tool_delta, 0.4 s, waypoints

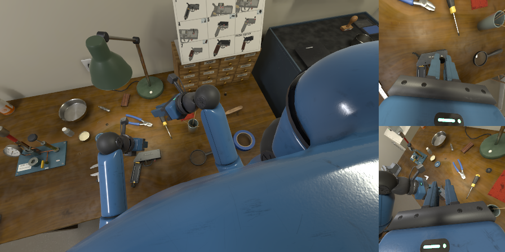R -117 552 344, -76 63 19, 45 29 85, 19. L -206 728 280, 22 92 34, 97 -19 -13, 15. Base. Head -29 63. Camera 872, 0 89 46, 100 0 0

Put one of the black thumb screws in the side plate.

R435585494460492479500 L497531556516458527495 B500501500 E500500
